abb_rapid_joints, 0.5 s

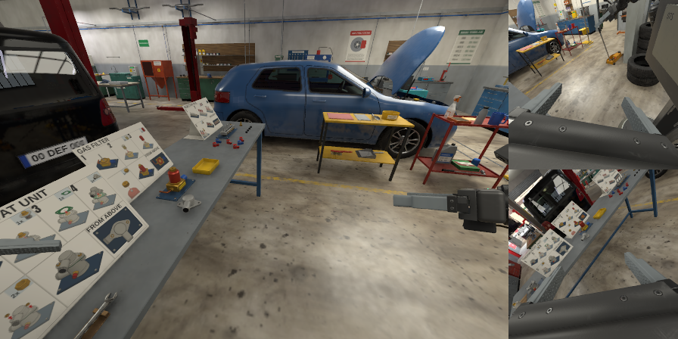R joints 64 118 -54 139 -18 14 -54, 390 -403 1211, 77 52 -38, 39 -85 -36, 110. L joints 37 78 -6 143 -42 30 -104, 349 216 1200, 18 -92 -36, -92 -4 -38, 110. Torso joints 737. Base. Head -13 29. Camera 138 -21 1461, 85 -20 -48, -23 -97 0
T_ROB_R: MoveAbsJ [63.8,118.1,-53.5,139.3,-18.3,14.4,-53.5], vmax, fine, tool0;
T_ROB_R: g_MoveTo 110.0;
T_ROB_L: MoveAbsJ [37.4,78.3,-5.5,143.1,-41.8,30.3,-103.5], vmax, fine, tool0;
T_ROB_L: g_MoveTo 110.0;
Set_torso [737.4];
Set_base [0.0,0.0,0.0];
Set_head [-13.4,28.6];

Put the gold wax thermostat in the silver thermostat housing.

T_ROB_R: MoveAbsJ [63.7,117.9,-53.3,139.3,-18.5,14.2,-53.4], vmax, fine, tool0;
T_ROB_L: MoveAbsJ [37.0,78.6,-5.3,143.0,-41.6,30.4,-103.6], vmax, fine, tool0;
Set_base [0.0,0.0,16.9];
